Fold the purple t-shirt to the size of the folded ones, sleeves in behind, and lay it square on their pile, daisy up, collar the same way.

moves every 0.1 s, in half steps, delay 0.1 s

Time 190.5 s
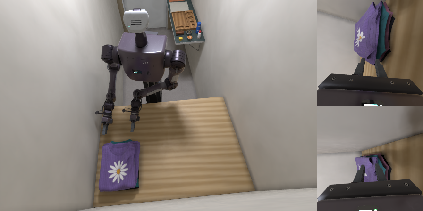C560 R387794354483546413496588547030e400749491 L441794359486546412496588547030e518759449

R508474500508498500500 L517488495
R511466497510498499540 L523486489504502501540
R514456495513498499540 L527482485506504503540
R519450490516496499540e482506479 L533480479506502503540
R523444483517496500540e481512466 L539478474506502503540
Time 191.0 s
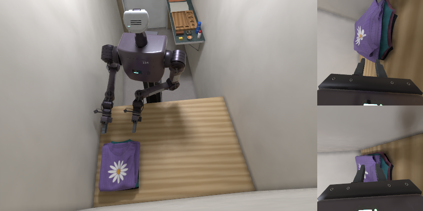C560 R389785353485554417496583555030e397750488 L446790355484549414496586550040e524759448

R526444481518496499540e489520455 L539476468506504503540
R531446478517496497540 L539476468507504502540
R533448476517496497540 L540476467507502502536
R534450475520496497533 L542476465510502504500
R534454472521496496500 L539478465513502504500
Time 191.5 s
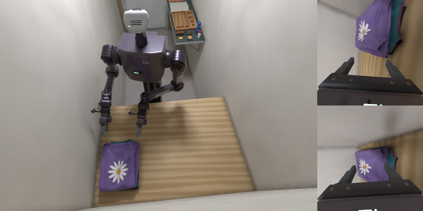C560 R397770347489568427494573568099e400757472 L456784346481554418495583556109e533759444

R536458468520494495500 L536480465515502504500
R539462462517494495500 L534482464515502504500
R539464460517496495500 L533482465514502503500
R537464461516496496500 L530482465511502503500
R537466461516496496500 L530484465511502503500
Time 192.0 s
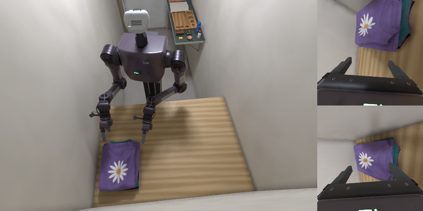C560 R407759336496580440494560580110e416760444 L466779336477565427494574567110e535759440

R537470458516496496500 L529484466511502503500
R539470457513496496500 L529484466510502502500
R536470457513498496500 L529484466510502502500
R535472461513498496500 L526486469508502503500
R530476465510496496500 L523488472508502503500
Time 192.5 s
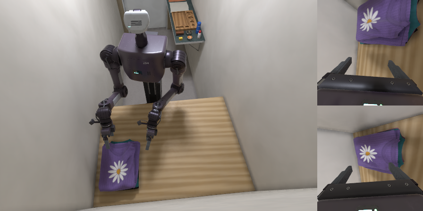C560 R417751324500588452493548587110e420753423 L474775326474571435494566575110e526760440

R527480471506498497500 L519490476507502502500
R520484478504498499500 L514490483504500501500
R513488485504498499500 L509492489503500500500
R509492492 L506494494503500500500
R504496499501500499500
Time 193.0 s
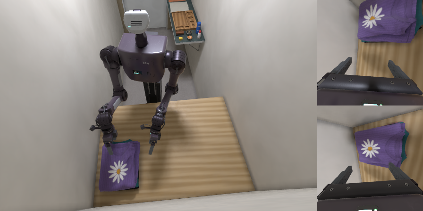C560 R423747317503590457492543590110e422748414 L478773320473574439494562578110e517760437

R501498501 L501498501
hold
hold
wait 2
R497500503 L499500501
hold
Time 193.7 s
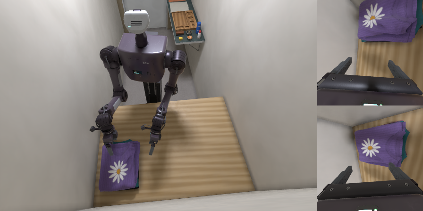C560 R423747317504591458492542590110e422748414 L478773320473575439493562579110e517760437

hold
hold
R497502500499500501500
R496504496496500501500 L500498503
R493508490492500500500
R492510486492502500500
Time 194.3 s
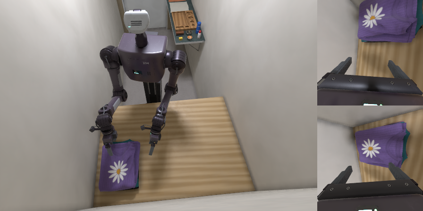C560 R422748315503590456492544589110e421749415 L478773320473575439493562578110e517760437

R488512481489502500500
R485514476484500501500
R482518470482500501500
R482522467480502500500
R478526463477502500500
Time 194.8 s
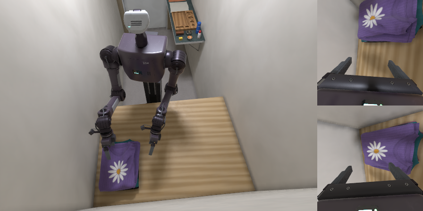C560 R418753308502583444493556583110e415751418 L478773320473575439493562579110e517760437

R477526459475502500500e456506515
R478526457473502501500e452504513
R478528457473502501500e456502515
R478528457472502500500
R481526457470502501500
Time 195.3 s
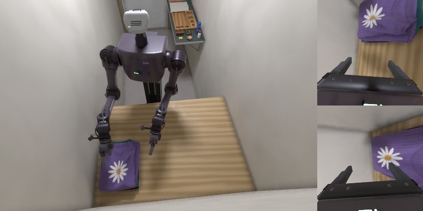C560 R412761296501567426495574567110e404752422 L478773320473575439493562578110e517760437

R482526456473502501500
R484528457475502500500
R485526456476502498500
R484524455477502500500
R484522455477502500500
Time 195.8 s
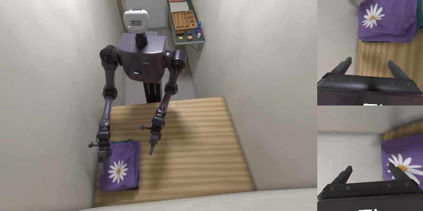C560 R407769283500548412496588547110e401751421 L478773320473575439493562579110e517760437

R485524456476502498500
R488526456475502500500
R489528460475502500500
R492528472473502498500
R495530483476502498500
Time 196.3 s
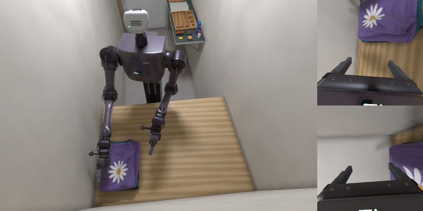C560 R403777270498526403498597526110e404747413 L478773320473575439493562578110e517760437

R499536496486500500500
R501540501
R500538503
R501532501
R503528503
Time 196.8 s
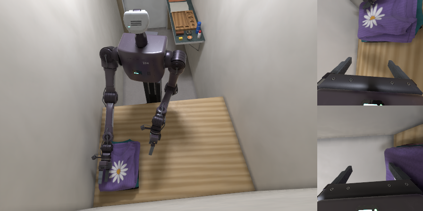C560 R402788269498517401498599517110e407742406 L478773320473575439493562578110e517760437

R501520504
R499514504
R501510504
hold
hold
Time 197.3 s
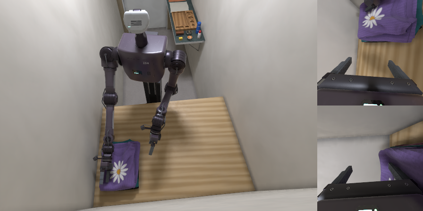C560 R402792268498517401498599517109e408739402 L478773320473575439493562578110e517760437

hold
hold
R500502506
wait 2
R500496506e513502499
R500488506e515510507
